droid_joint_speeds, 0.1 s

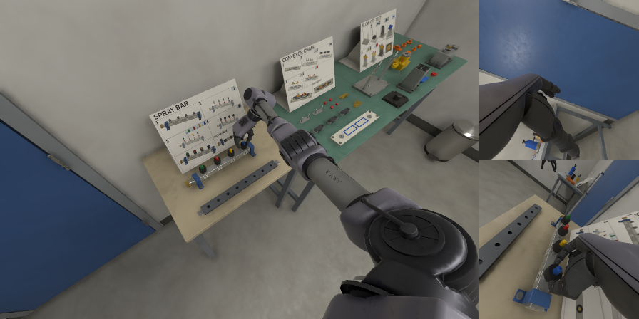R joints 48 35 33 59 -91 -95, 538 -525 940, 0 0 -100, 42 91 -1, 18, tips 15 23 124, 22 70 125, 5 43 74, -11 40 66, -27 38 59. L joints -10 24 110 154 41 -161, 504 376 930, 42 55 -72, -89 9 -45, 96, tips 15 12 123, 26 -105 124, 5 -106 125, -16 -106 122, -40 -102 103. Torso joints 554. Base. Head -53 56. Camera 204 -57 1656, 34 -45 -83, -80 -60 0

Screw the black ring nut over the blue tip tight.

[-0.92, 0.21, 1.33, 0.39, 0.58, 1.49, 1.00, 0.000, 0.036, 0.000, -0.006, -0.037, 0.000, 0.000, 0.000, 0.000, 0.000, 0.000, 0.000, 0.000, 0.000, 0.000, -0.01, 0.00, 0.00, 0.00, 0.00, 0.01, 0.00, 0.000, 0.000, 0.000, 0.000, 0.000, 0.000, 0.000, 0.000, 0.000, 0.000, 0.000, 0.000, 0.000, 0.000, 0.000, 0.001, 0.000, 0.000, 0.00, 0.00, 0.00]
